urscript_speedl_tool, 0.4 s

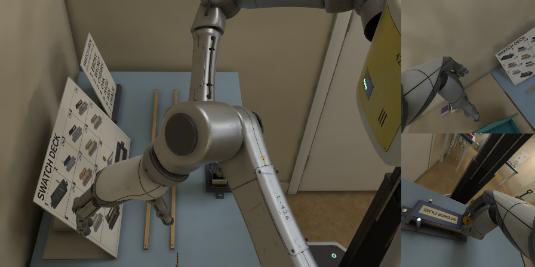R 80 1014 809, 0 100 1, 98 0 -22, 21, tips 16 32 134, 26 70 135, 7 70 135, -11 43 69. L -98 597 387, 0 100 0, 100 0 2, 104, tips 9 10 133, 25 -112 135, 6 -113 135, -11 -113 131. Base. Camera 1076, 2 73 69, 100 -2 0

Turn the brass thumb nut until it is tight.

speedl(in_tool([0.003, -0.003, 0.001, 0.01, 0.01, 1.83]), a=5) # right
rq_move(242) # right
set_thumb([0.000, 0.003, -0.001]) # right
set_index([-0.001, -0.002, -0.001]) # right
set_middle([0.000, -0.005, -0.001]) # right
set_ring([0.000, 0.000, -0.007]) # right
speedl(in_tool([0.000, 0.001, 0.000, 0.00, 0.00, 0.00]), a=5) # left
rq_move(0) # left
set_thumb([0.000, 0.000, 0.000]) # left
set_index([0.000, 0.000, 0.000]) # left
set_middle([0.000, 0.000, 0.000]) # left
set_ring([0.000, 0.000, 0.000]) # left
set_base([0.000, 0.000, 0.000])
